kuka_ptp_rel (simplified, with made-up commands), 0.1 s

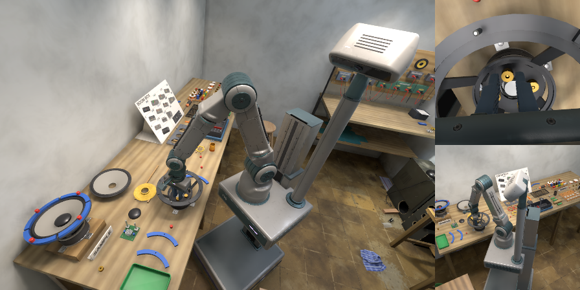R joints 16 20 -14 134 11 27 -67, 367 -171 82, 0 0 -100, 46 -89 0, 20. Torso joints 506. Base. Camera 630 359 848, -52 -59 -62, -80 59 10

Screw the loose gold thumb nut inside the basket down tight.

PTP_REL {A1 2.33, A2 0.08, A3 2.69, A4 -0.01, A5 -2.01, A6 -0.25, A7 -8.24}
